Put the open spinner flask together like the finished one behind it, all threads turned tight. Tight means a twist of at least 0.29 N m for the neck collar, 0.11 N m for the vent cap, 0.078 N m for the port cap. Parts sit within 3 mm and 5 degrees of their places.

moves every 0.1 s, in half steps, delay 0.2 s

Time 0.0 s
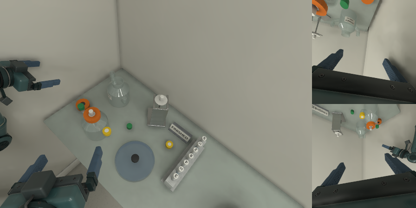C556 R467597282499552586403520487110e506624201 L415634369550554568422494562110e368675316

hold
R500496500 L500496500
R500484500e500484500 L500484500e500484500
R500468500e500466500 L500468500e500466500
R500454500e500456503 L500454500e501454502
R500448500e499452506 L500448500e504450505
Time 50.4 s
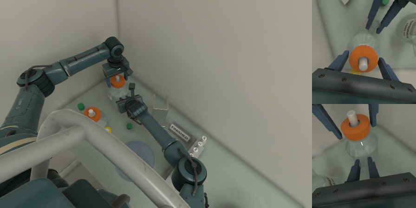C556 R482681378465564568589500545021e541628279 L474672394500600500418500443081e417623346

L500500500500500500460
L498500501500500500490
L498500501500500500490
L498500501500500500490
hold
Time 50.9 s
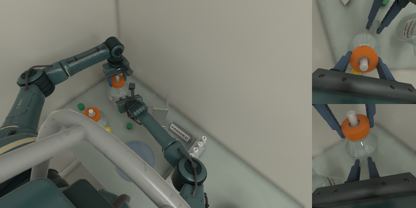C556 R482681378465564568589500545021e541628279 L474672394500600500418500443066e417623346

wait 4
L498500501500526500500
L498502501500556500500
L498502501500582500500
L498502501500598500500
L498502501500604500500
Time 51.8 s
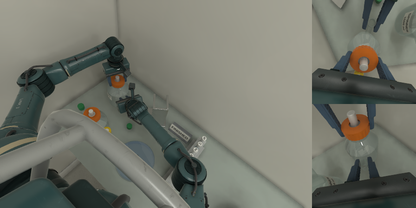C556 R482681378465564568589500545021e541628279 L474672394500600500405500467066e417622346

L500502500500604500500
L500502500501604502500e497488502
L500502500501606502500
L500502500503606500500
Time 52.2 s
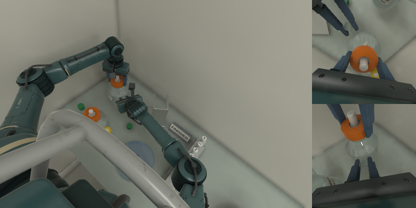C556 R482681378465564568589500545021e541628279 L474672394500600500409500542066e417621347

L500502500503606500500
L501502502503608500500
L503502500503606500500
L502502499503606500500
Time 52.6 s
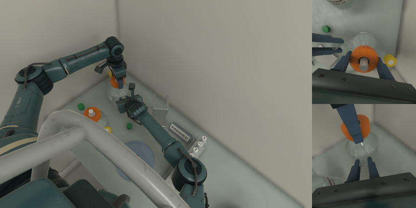C556 R482681378465564568589500545021e541628279 L474672395500600499466501594066e417620347

L502502499502606499500e496490501
L502502499502608499500
L502502499502606499500
L502502499502606499500
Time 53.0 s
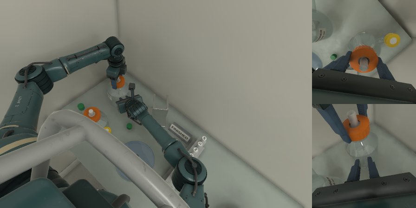C556 R482681378465564568589500545021e541628279 L474672395499600499543501590066e417618347

L502502499502606499500
L502502499502606499500
L500502497502604499500
L500502497500588497500
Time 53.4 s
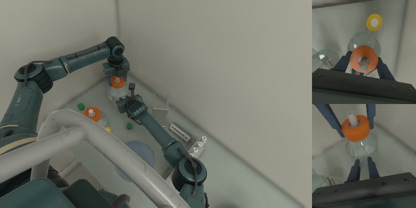C556 R482681378465564568589500545021e541628279 L474672395499600499594501533066e417618347

L500502497500566497500e493490500
L500502497500536497500
hold
L498502497
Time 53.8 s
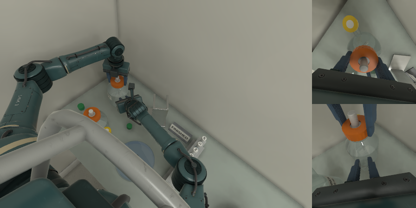C556 R481681378466564568589500545021e541628279 L474672395499600500598501479066e417616348

L498502497499508498500
hold
R511500504500502500522 L498502497499508498522
hold
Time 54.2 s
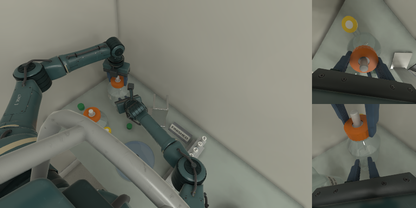C556 R481681378465564568589500546021e541628279 L475672395500600500597501477066e417616348

hold
hold
R497500500
L500500500500500500500
